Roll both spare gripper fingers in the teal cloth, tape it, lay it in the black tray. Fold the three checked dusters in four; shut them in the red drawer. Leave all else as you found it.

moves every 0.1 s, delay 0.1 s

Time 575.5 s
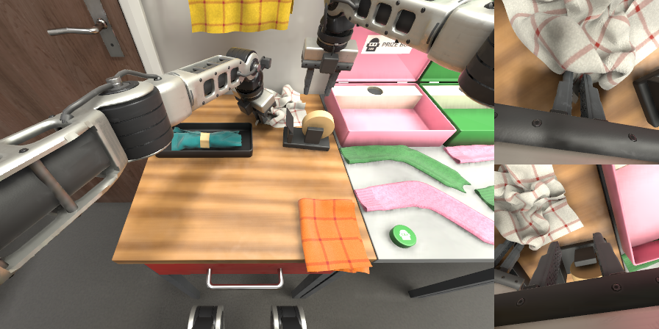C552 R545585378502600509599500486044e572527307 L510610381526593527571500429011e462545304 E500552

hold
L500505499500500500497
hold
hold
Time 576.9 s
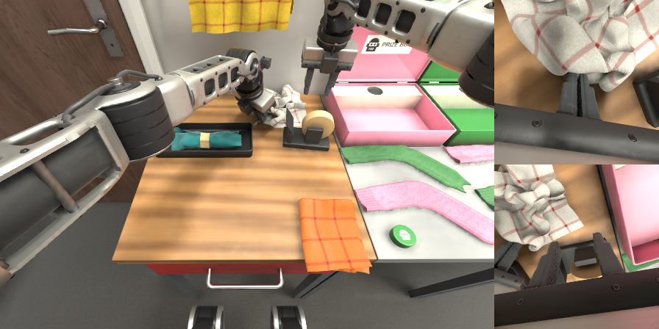C552 R545585378502600509599500486044e572527307 L510610382527593527571500429002e463545304 E500552

L499505499
hold
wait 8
R499507501 L497501499
R497513502499500501500 L495497498499500501500
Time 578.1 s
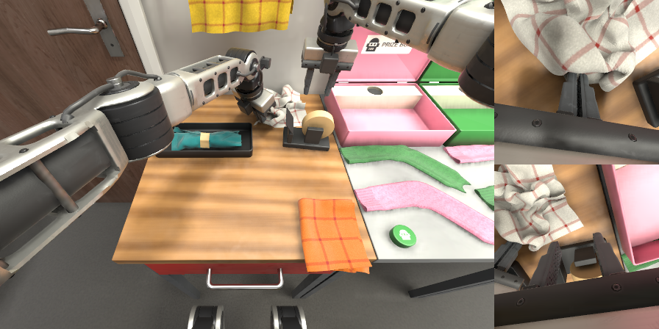C552 R545585378502600509599500486044e572527307 L510610382527593527571500429002e463545304 E500552

R496516503 L494493498
R496514502 L494491497
R496514501 L493492497500497500500
R496514501 L493494498500495500500
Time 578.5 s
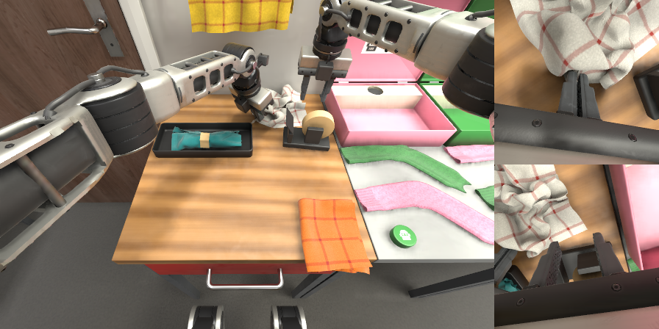C552 R544590379501600508599501486044e569530307 L508607380526593526571500429002e456544306 E500552

R496513501 L493495499500494500500
R496513500 L493496499500494500500
R496513500 L492496499500494500500
R496513500 L492496498500495500500
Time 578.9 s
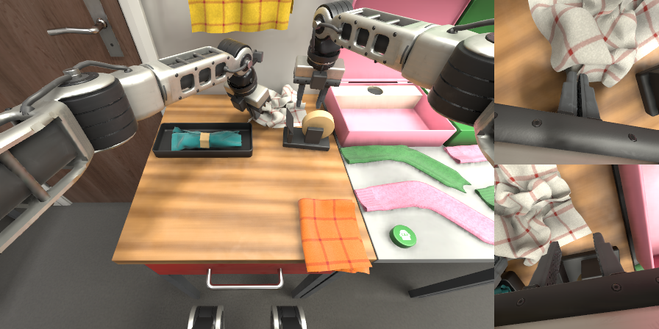C552 R542596379501600508599500486044e567533308 L505605380524593528577500436002e449543307 E500552

R495513500 L493496498500495500500
R495512500 L493497498500495500500
R498507501 L496498499499496500500
R500503500
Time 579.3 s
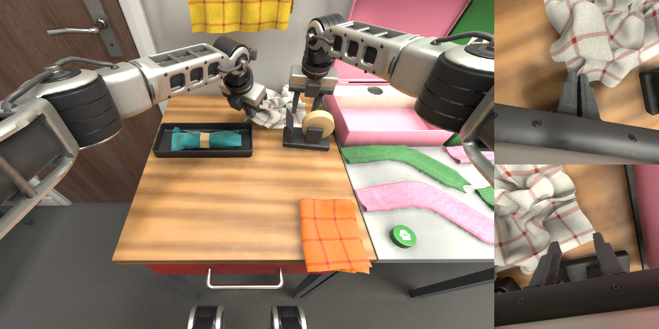C552 R540602379501600508599500486044e564536308 L502603379521593530581500442002e444543307 E500552

L501500500500500500500
hold
hold
hold
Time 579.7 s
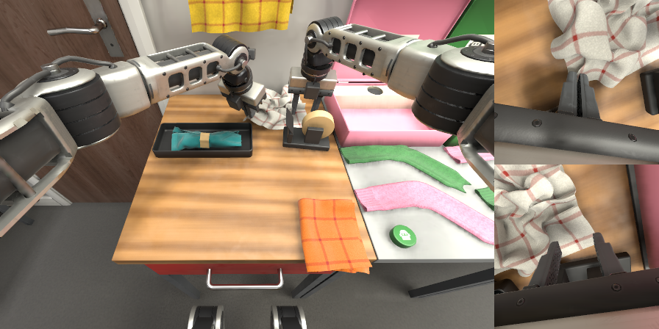C552 R540603379501600508599500486044e564537308 L501603379521593530582500443002e444542307 E500552

R499504500500499500496
R498508500
R498510500 L500500500
R498509501501500499500
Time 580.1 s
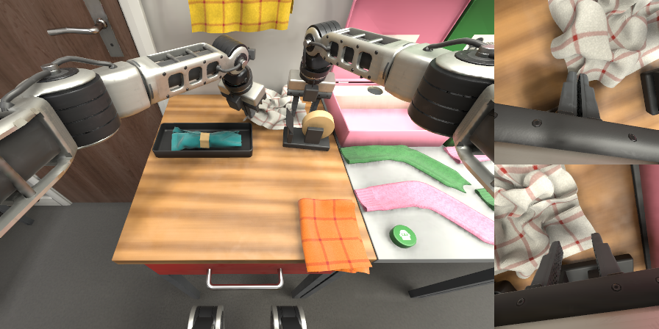C552 R539605379501600508599500487040e563537308 L501603379521593530582500443002e444542307 E500552

R499509501
R499509500500500500500
R500509500
R500507500
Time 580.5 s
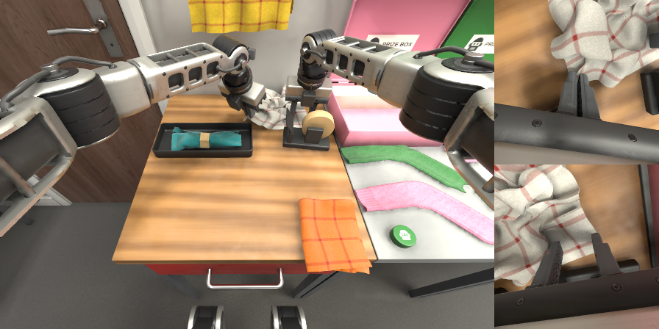C552 R539609379501600509599500487040e561540308 L501603379521593530582500443002e444542307 E500552

R500504500
hold
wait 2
R500501500
R500503500
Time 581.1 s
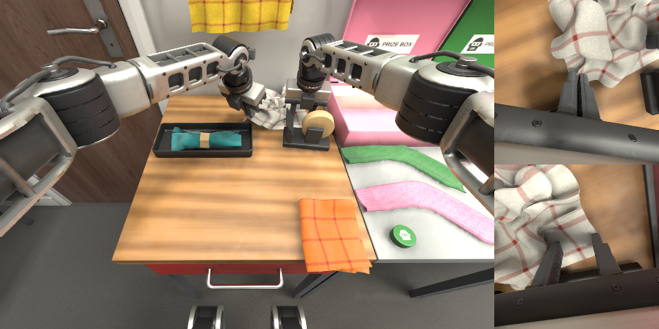C552 R539610379501600509599500487040e560541307 L501603379521593530582500443002e444542307 E500552

R500504500
R500505500
hold
R500505500
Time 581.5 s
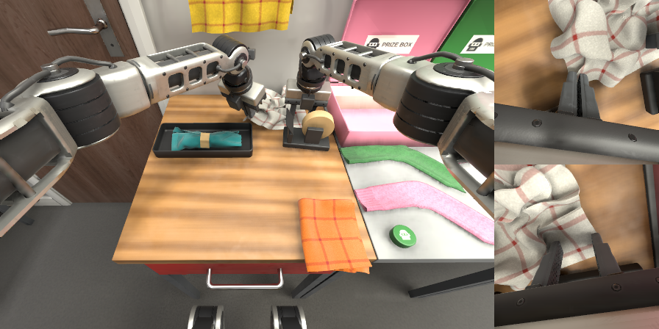C552 R539611380501600509599500487040e559541308 L501603379521593530582500443002e444542308 E500552

hold
hold
R500505500500500500497
hold
R500505500500500500497
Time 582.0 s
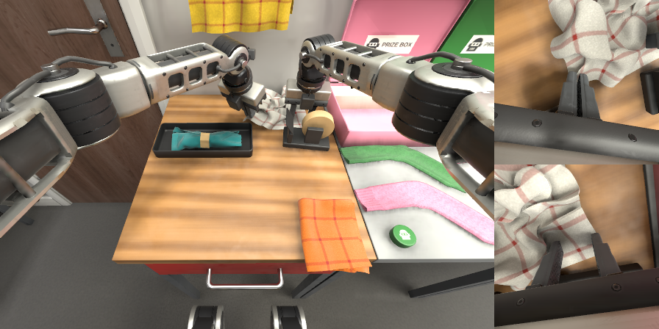C552 R539611380501600509599500487037e559541308 L501603379521593530582500443002e444542308 E500552

hold
R500504500500500500497
hold
R500505499500500500497
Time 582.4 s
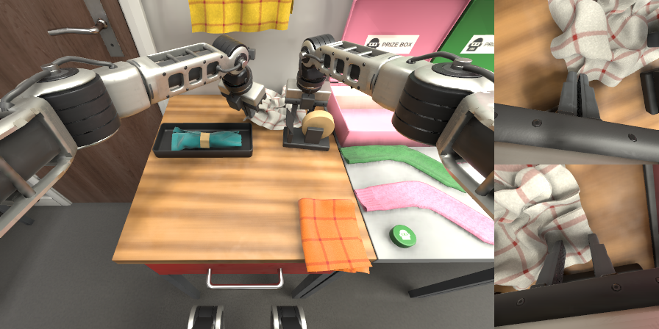C552 R539611380501600509599500487032e559541308 L501603379521593530582500443002e444542307 E500552

hold
R500505499500500500497
hold
R500505500499500500497
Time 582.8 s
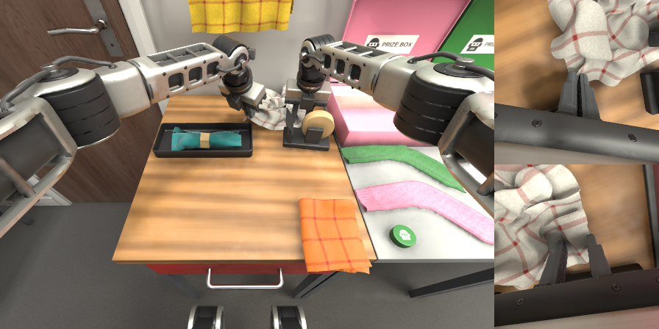C552 R539611380501600509599500487027e560541308 L501603379521593530582500443002e444542307 E500552

hold
R500505499500500500497
hold
R500505499500500500497
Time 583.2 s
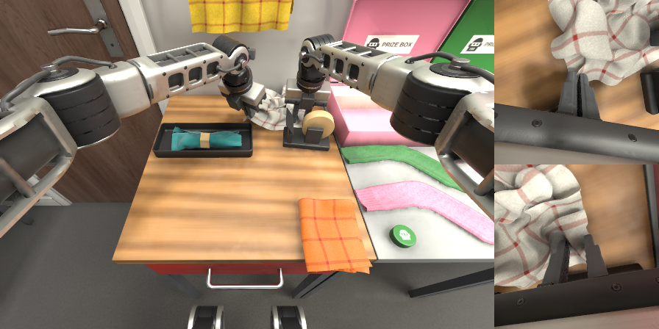C552 R539611380501600509599500487021e559541308 L501603379521593530582500443002e444542307 E500552

hold
R500504499499499500497
R500505499
R500505499500500500497
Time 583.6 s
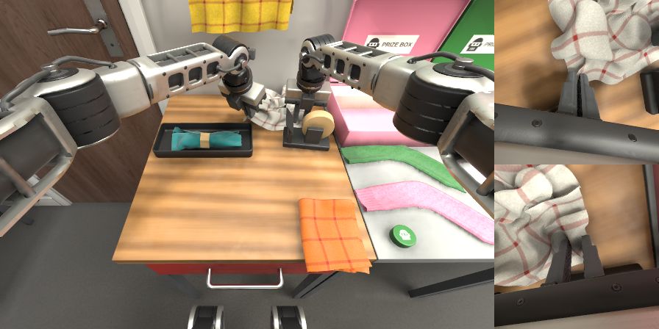C552 R539611380501600509599500487016e559541308 L501603379521593530582500443002e444542307 E500552

hold
R500505499500500500497
hold
R500505499499500500497
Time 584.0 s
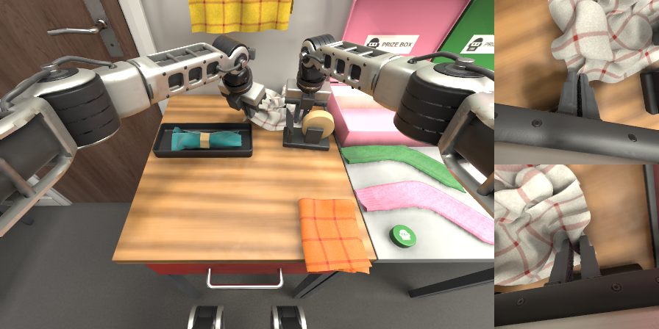C552 R539611380501600509599500487011e560541308 L501603379521593530582500443002e444542307 E500552

hold
R500504499500500500497
hold
R500505500
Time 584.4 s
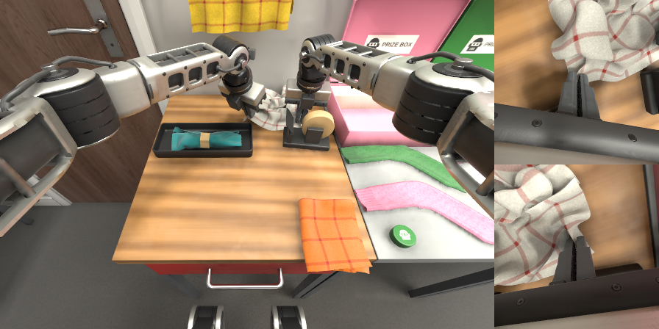C552 R539611380501600509599500487003e560541308 L501603379521593530582500443002e444542307 E500552

hold
R500505499
R500505499499500500507
hold
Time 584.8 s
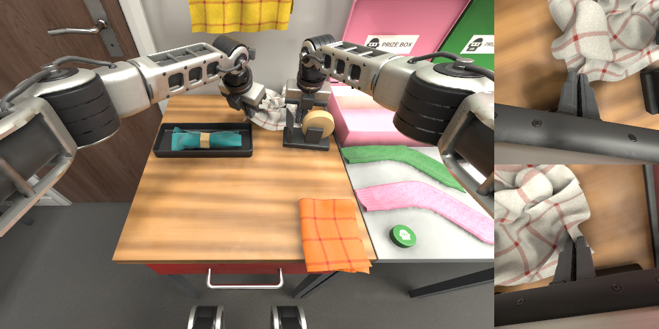C552 R539611380501600509599500487003e560541308 L501603379521593530582500443002e444542308 E500552

R500504499
hold
R500505499
hold
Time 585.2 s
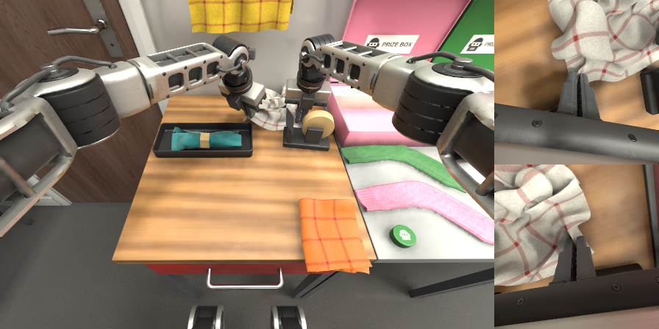C552 R539611380501600509599500487003e559541308 L501603379521593530582500443002e444542307 E500552

hold
hold
R500504499
hold
R500505499
hold
hold
hold
R500504499
hold
hold
R500504499500500500490
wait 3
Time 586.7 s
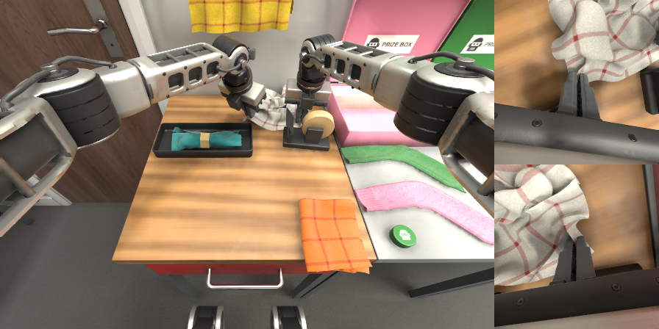C552 R539611380501600509599500487003e560541308 L501603379521593530582500443002e444542307 E500552

hold
R500497499 L500496501500498500500
R500489499 L499491501499497501500
R500483500499500500500 L498489500499496501500
R499480500 L499489500499496500500
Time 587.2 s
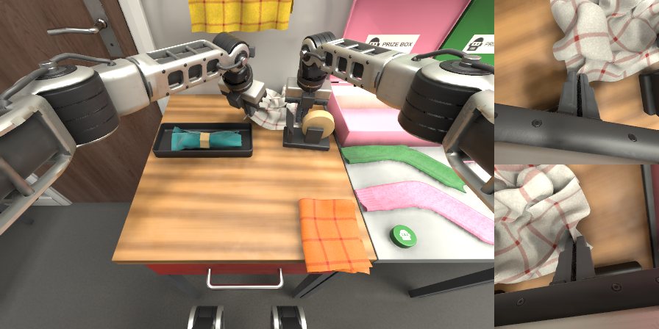C552 R539609379501600509599500487003e561540307 L501601379520593530583500445002e444541307 E500552

R499480500 L498489501499496500500
R500480500 L499487500498496501500
R500479499501499500500 L498484499499496501500
R499478499503498500500 L497482500500496501500
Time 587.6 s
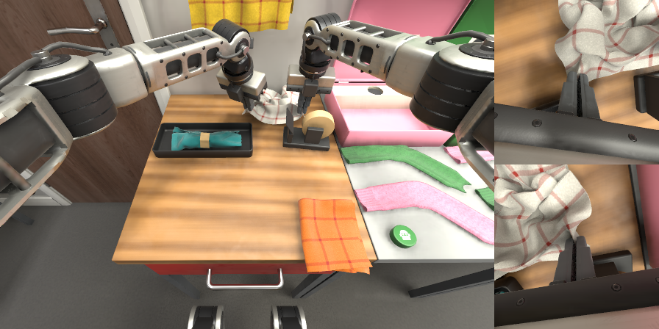C552 R539600379501600508599500487003e563535308 L501596379517594530587500450002e445538308 E500552

R498476499504498499500 L496481500501496501500
R498476499504498499500 L497480499501496501500
R497476498503498500500 L496480498500496502500
R495476498504497500500 L494479499500496502500
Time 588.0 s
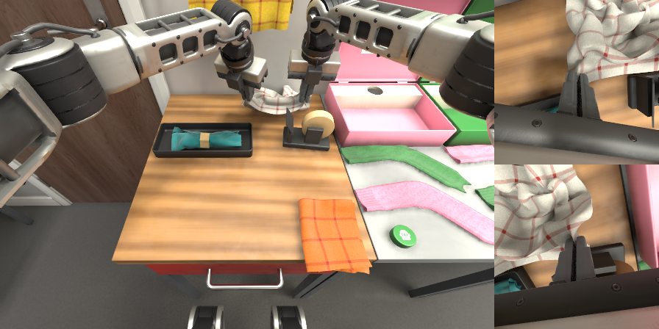C552 R538590379502599514599500490003e569530307 L499588379514594531589502455002e443534309 E500552

R491478498507497500500 L490480498502496501500
R487480498510497500500 L486480498504496500500
R483481497512496499500 L483481497505496500500
R482481497512496500500 L482481497505496500500
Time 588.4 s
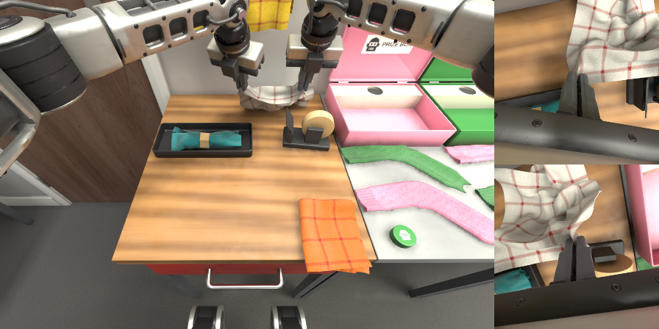C552 R534580378501597524600500494003e575525306 L495579378511593535592504461002e437529309 E500552

R481481497512496500500 L481482497505496500500
R480481497512496500500 L481481497505496501500
R480481497510497500500 L479481497505496501500
R479481497508499500500 L478482497506497501500
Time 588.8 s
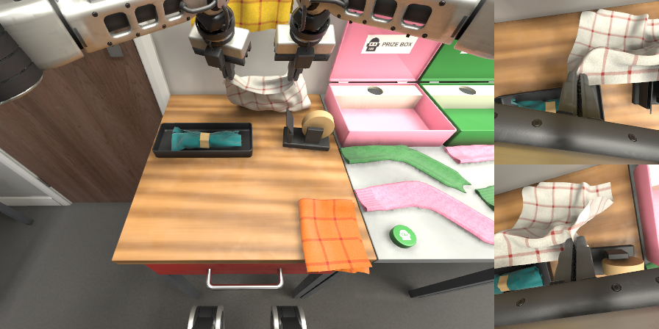C552 R526572377500591541600500500003e579520305 L487571377508590543594508467002e427525307 E500552

R477481497507500500500 L477482497507498502500
R477481496507500500500 L477482496507499502500
R477482496507500500500 L478481497507498502500
R477482496507500500500 L478481497507498502500
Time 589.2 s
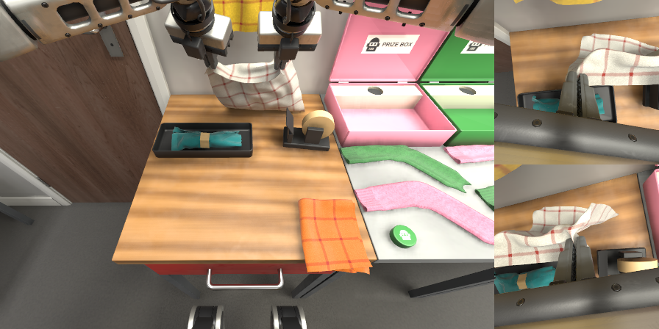C552 R517563375499586552600500501003e576517305 L477563375504585552595513471002e417522304 E500552

R477482496507500500500 L478482496507498502500
R480482497507500500500 L479482496506498502500
R487488497 L487489497504499501500
hold
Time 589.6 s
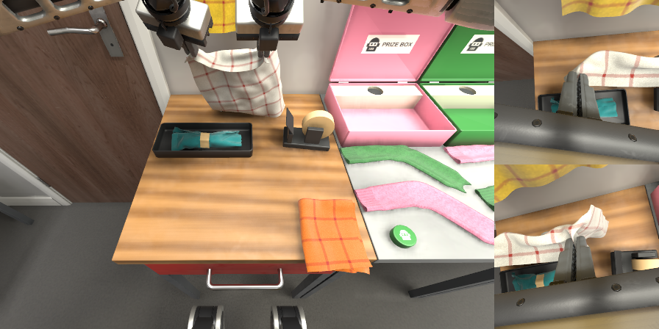C552 R506555374500579561600500501003e570512306 L467554373500579561595519476002e408519299 E500552

hold
hold
hold
L500500500
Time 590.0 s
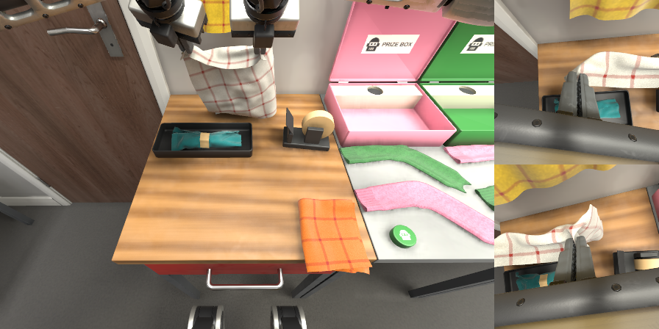C552 R506554373500579561600500501003e570512306 L467554373500579562595519476002e407519299 E500552

R498498499501500500500 L498497499
R491490496503500500500 L491489496502499500500
R484481493504500500500 L484482493504499500500
R482478492504500500500 L481479492505499499500
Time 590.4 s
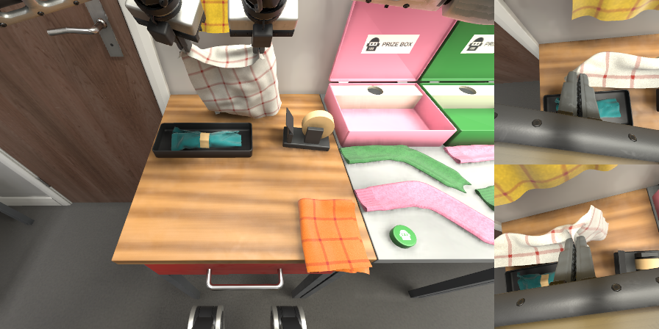C552 R504553373500578562600500501003e569512306 L465552372500578562595519477002e406518298 E500552

R482479492504500500500 L482479492505499499500
R483479492505500500500 L483478492505499499500
R483479490505499500500 L483479491504499499500
R484479489505499500500 L484480489504499500500
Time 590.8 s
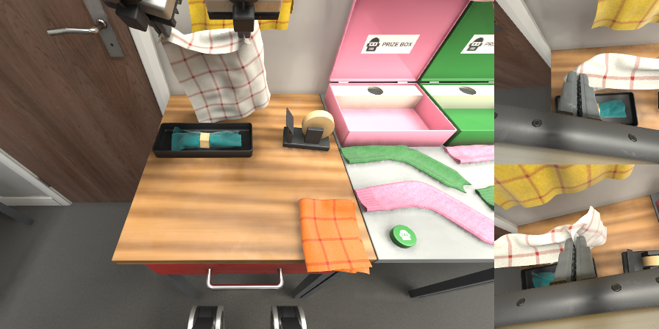C552 R497543369500574567600500500003e564507306 L457542369500573568596519479002e398516293 E500552

R486482486504500500500e490485496 L486481486504499500500
R489485481 L489485481
R491489475 L491489475500500499500
R493491472499500500500 L494492472499499499500e488494486
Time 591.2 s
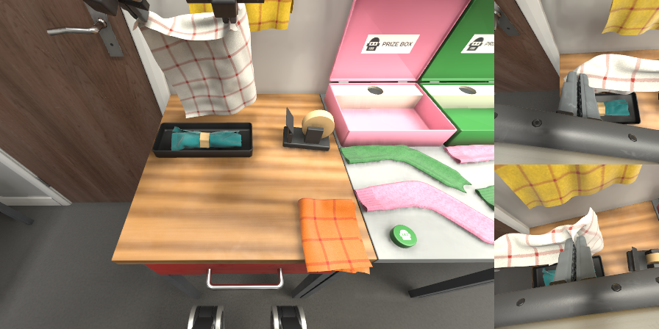C552 R491535363499570572600500501003e560501304 L451534363499569572596520482002e392514287 E500552

R494492470 L495493470e489493486
R495493470499500500500 L495493470499499500500
R496495470498500500500 L495495470498500500500
R498498470495500499500 L497498471495500500500
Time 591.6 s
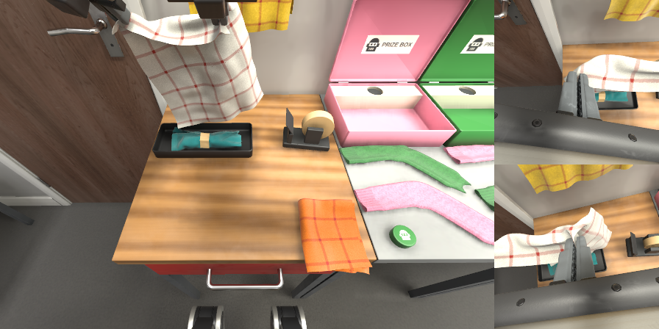C552 R488532350499570571600500501003e560497303 L449531350499570571597519482002e387513280 E500552

R499500471494500499500 L499501471493500500500
R500502472493500500500 L500502472493500500500
R500503472493500500500 L500503472493500500500
R500503472493500500500 L500503471492500500500
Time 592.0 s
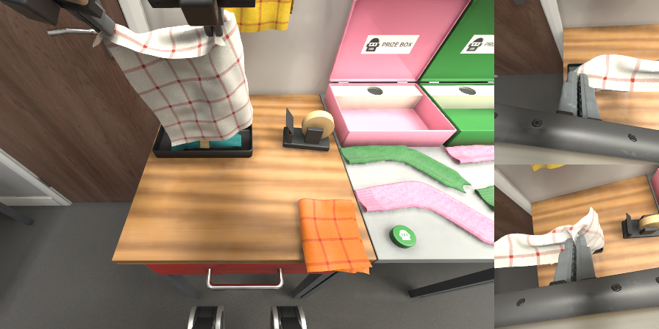C552 R487532337499576565600500501003e559495302 L448531337500575566597517481002e384512277 E500552

R500503471493500500500 L500503471493500500500
R500503471492500500500 L500503472493500500500
R500502475493500499500 L500502475493499500500
R500501486 L500501486
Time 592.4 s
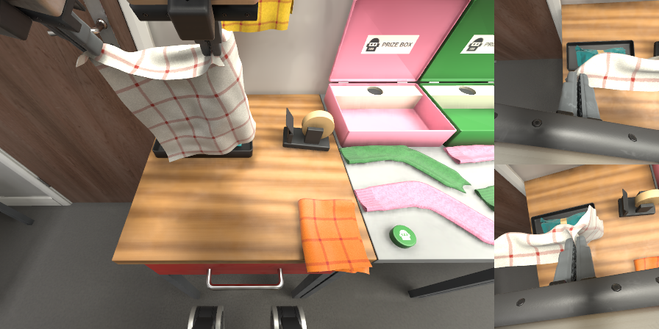C552 R487533325499582557600500501003e559495301 L448532325500582557597515479002e382511274 E500552

R500501496499500500500
hold
hold
hold
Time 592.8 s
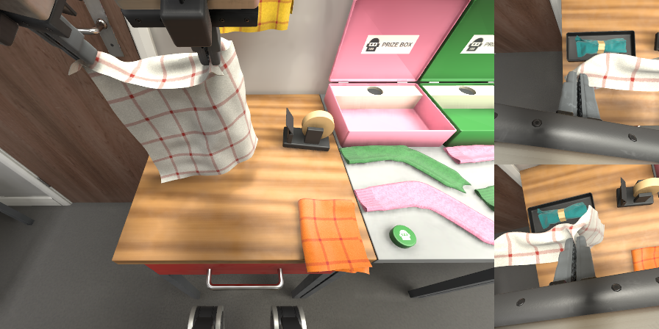C552 R487533321500584554600500501003e558494301 L448532321499584554597514479002e382510274 E500552

B499500500
B493500500
B480500500
B464500500
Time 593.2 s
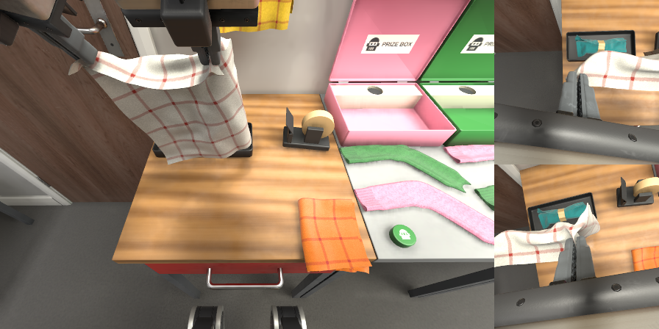C552 R487533321500584554600500501003e558494301 L448533321499584554597514479002e382510273 E500552

B452500501
B446500501
B446500500
B451500500
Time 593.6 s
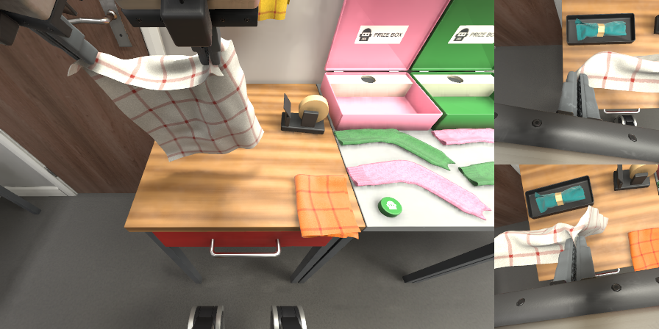C552 R487533321500584554600500501003e559494298 L448532321499584554597514479002e382510271 E500552

B462500500
B478500500
hold
hold
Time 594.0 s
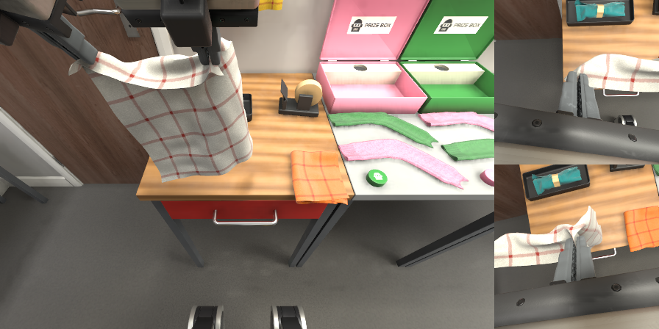C552 R487533321500584554600500501003e558494302 L448532321499584555597514479002e382510275 E500552

hold
hold
hold
hold
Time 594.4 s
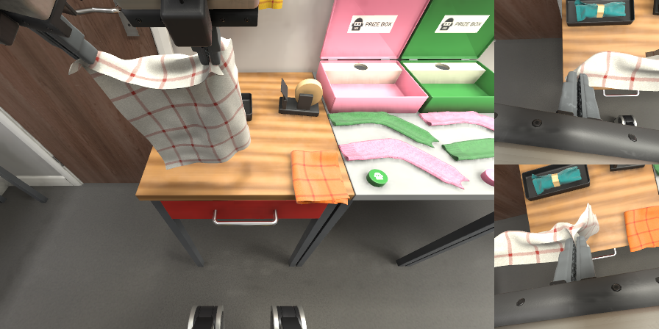C552 R487533321500584554600500501003e558494301 L448532321499584554597514479002e382510274 E500552

hold
R501501493496500500500e501494497 L500502493496500500500
R502503485493500500500e503490495 L500504485493500500500
R502503482492500500500e502493496 L501504482492500500500
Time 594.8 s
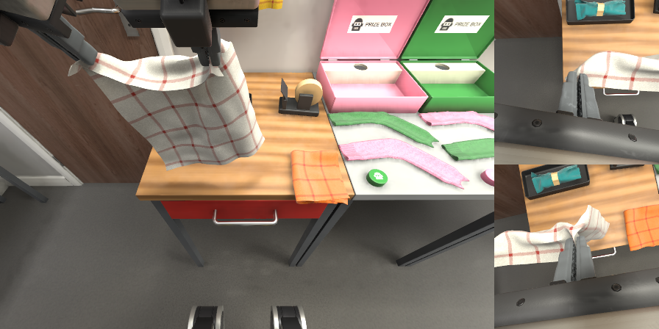C552 R487534320500585552600500501003e559494301 L448533320499585552597514479002e382510274 E500552

R502503482491500500500 L501504482491500500500
R502504483491500500500 L500504483491500500500
R502504483491500500500 L500504483491500500500
R502503483491500500500 L500505483491500500500
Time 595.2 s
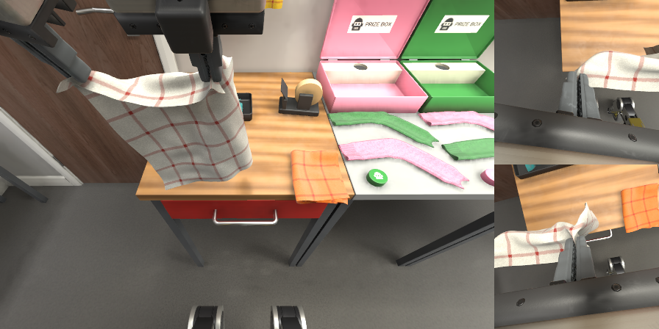C552 R488535312500591541600500501003e559492300 L448534312500591541597511477002e383510274 E500552

R502503484492500500500 L501504484491500500500
R502504486493500500500 L501504485493500500500
R501503487494500500500 L500504487494500500500
R500503488495500500500 L500504488495500500500
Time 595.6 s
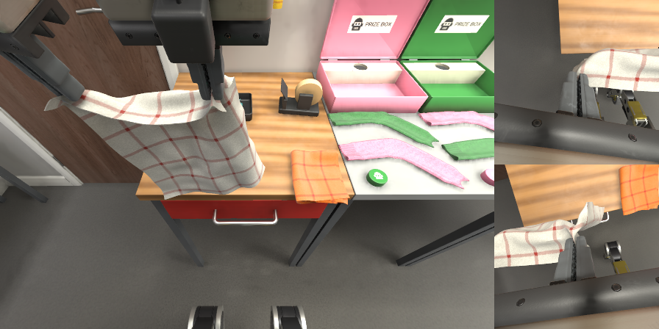C552 R489536305500595530600500501003e560494301 L448536305499595530597508476002e383509274 E500552

R500504489496500500500 L501503489495500500500
R501504490496500500500 L501503490495500500500
R501503489495500500500 L501503490495500500500
R500503489495500500500 L500503489495500500500
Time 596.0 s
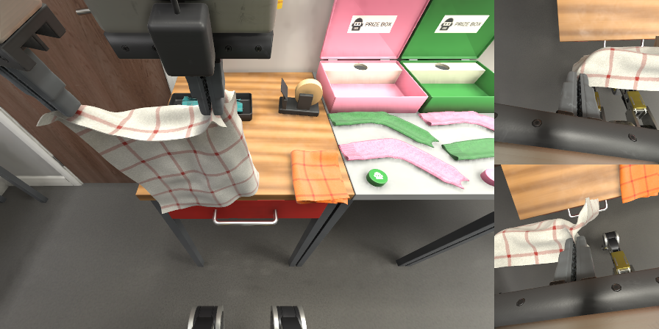C552 R489538301500597523600500500003e560495301 L449538300500597523597506475002e383509274 E500552

R500503489495500500500 L500503489496500500500
R500503489495500500500 L500504489496500500500
R501503490496499500500 L501503490495500499500
R501502494497499500500 L500502494
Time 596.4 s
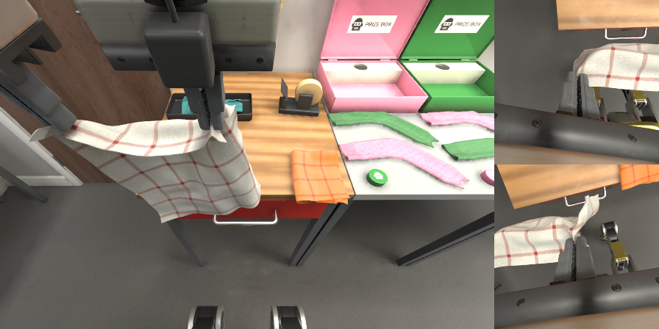C552 R489539296500599516600500500003e559496302 L449539296499599517597505475002e382510274 E500552

L500500498499500500500
hold
hold
hold
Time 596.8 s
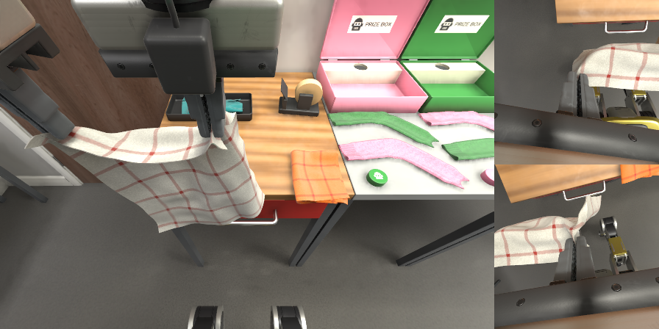C552 R490540294499599513600500501003e560497302 L449540294500599514597504475002e382510274 E500552

hold
hold
R499500501
hold
